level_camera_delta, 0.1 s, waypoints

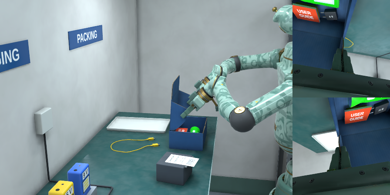R 213 505 1764, -68 73 10, -14 1 -99, 3. L 161 503 1544, -66 72 20, -30 -1 -95, 3. Base. Camera 670, 0 26 97, 100 2 0

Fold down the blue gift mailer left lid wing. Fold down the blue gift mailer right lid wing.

R508514486502519518502 L513515509506481517502 B500500500
